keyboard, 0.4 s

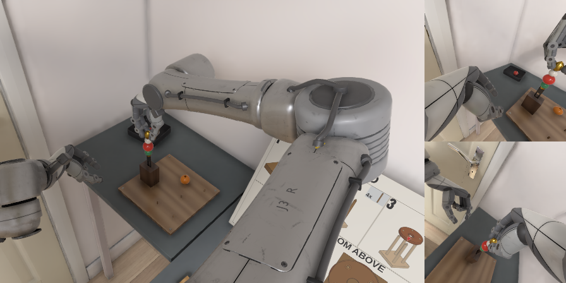R -102 550 624, 0 100 0, -78 0 62, 9, tips 16 38 135, 25 64 135, 7 63 135, -11 45 65. L -228 648 574, 61 74 27, 41 0 -91, 15, tips 15 -29 134, 16 -73 136, 7 -47 80, -11 -43 71. Base. Camera 737, 7 67 74, 99 -10 0

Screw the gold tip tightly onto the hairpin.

R> d1 f2 e11 x9
